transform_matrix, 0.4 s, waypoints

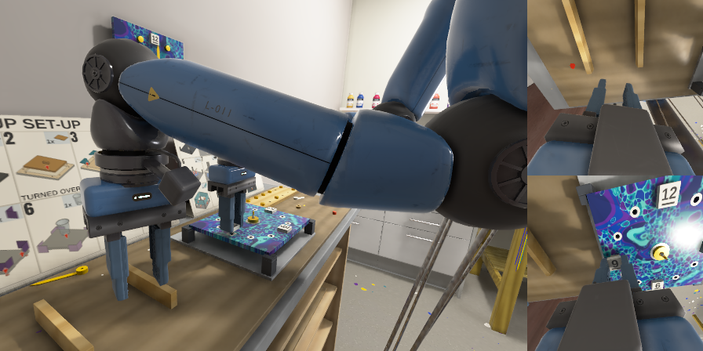R 438 76 932, 0 0 -100, 0 -100 0, 23. L 398 304 948, 0 0 -100, -32 -95 0, 34. Base. Camera 145 461 1136, 49 -85 -21, -86 -51 5
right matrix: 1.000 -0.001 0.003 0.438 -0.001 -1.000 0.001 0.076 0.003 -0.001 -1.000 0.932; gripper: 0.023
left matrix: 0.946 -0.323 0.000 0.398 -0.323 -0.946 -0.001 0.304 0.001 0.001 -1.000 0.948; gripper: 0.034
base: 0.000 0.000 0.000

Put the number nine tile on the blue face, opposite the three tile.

right matrix: 1.000 -0.009 0.003 0.438 -0.009 -1.000 0.001 0.076 0.003 -0.001 -1.000 0.927; gripper: 0.000
left matrix: 0.946 -0.323 0.000 0.398 -0.323 -0.946 -0.001 0.304 0.000 0.000 -1.000 0.948
